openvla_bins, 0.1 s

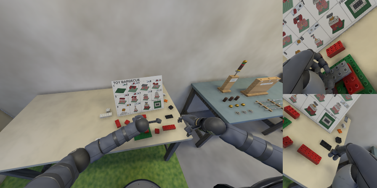R 270 214 598, -1 75 66, -19 -65 73, 82, tips 15 -2 124, 24 95 125, 6 95 125, -10 40 66, -22 39 59. L -4 234 693, 0 75 66, 21 65 -73, 8, tips 17 -31 107, 18 -62 108, 6 -44 67, -10 -42 59, -22 -40 54. Base. Head -8 41. Camera 679, 0 -75 -66

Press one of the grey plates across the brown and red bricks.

128 128 128 128 128 128 218 128 128 128 128 128 128 128 128 128 128 128 128 128 128 128 128 129 129 128 128 129 13 128 128 128 128 128 128 128 128 128 128 128 128 128 128 128 128 128 128 128 128
